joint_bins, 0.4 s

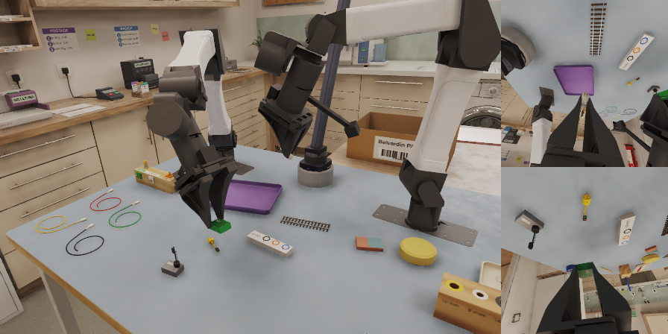R joints 36 27 81 44 64 -40, 414 20 94, 9 60 -79, -99 13 -1, 24. L joints 55 -9 104 62 76 -28, 206 51 166, 2 -45 -89, 100 7 -1, 10. Camera 755 422 424, -69 -61 -40, -64 76 -6

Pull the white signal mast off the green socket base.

133 181 68 152 140 119 48 137 132 126 138 144 143 1
